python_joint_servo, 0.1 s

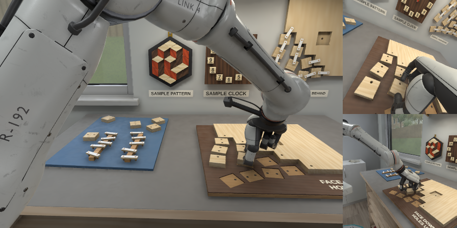R joints 74 29 92 32 46 -74, 358 -597 32, 10 12 -99, 77 -64 0, 25, tips 23 35 155, 23 99 157, 9 64 89, -14 61 80, -31 60 72. Torso joints 524. Base. Camera -145 -185 389, 90 -28 -32, -30 -95 -1
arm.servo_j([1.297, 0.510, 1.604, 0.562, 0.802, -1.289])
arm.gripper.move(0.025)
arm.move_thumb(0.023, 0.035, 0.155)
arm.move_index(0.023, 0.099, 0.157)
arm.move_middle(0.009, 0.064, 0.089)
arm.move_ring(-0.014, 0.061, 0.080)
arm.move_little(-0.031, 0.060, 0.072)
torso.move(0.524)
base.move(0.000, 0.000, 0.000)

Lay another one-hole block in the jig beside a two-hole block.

arm.servo_j([1.297, 0.514, 1.610, 0.575, 0.792, -1.300])
arm.gripper.move(0.010)
arm.move_thumb(0.023, 0.044, 0.152)
arm.move_index(0.025, 0.090, 0.154)
arm.move_ring(-0.015, 0.061, 0.080)
arm.move_little(-0.030, 0.059, 0.073)
